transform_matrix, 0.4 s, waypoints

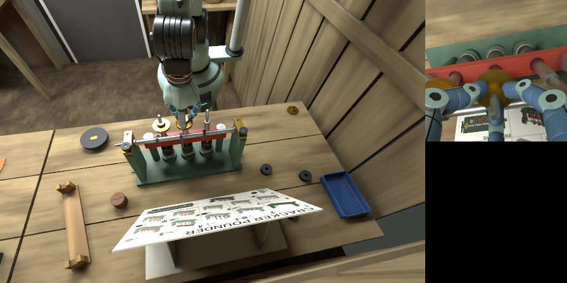R 348 -76 220, -3 0 -100, 64 77 -2, 18, tips 0 -18 146, 14 8 146, -14 8 145. Base. Camera 754 -89 685, -55 14 -82, 19 98 4
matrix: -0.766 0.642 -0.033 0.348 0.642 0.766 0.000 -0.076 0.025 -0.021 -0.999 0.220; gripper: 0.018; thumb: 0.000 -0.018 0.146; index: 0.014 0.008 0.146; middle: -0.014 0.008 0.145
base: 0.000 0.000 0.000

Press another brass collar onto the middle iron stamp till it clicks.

matrix: -0.766 0.642 -0.035 0.349 0.643 0.766 0.001 -0.076 0.027 -0.022 -0.999 0.206; gripper: 0.002; thumb: 0.000 0.005 0.133; index: -0.015 -0.008 0.126; middle: 0.011 -0.007 0.127
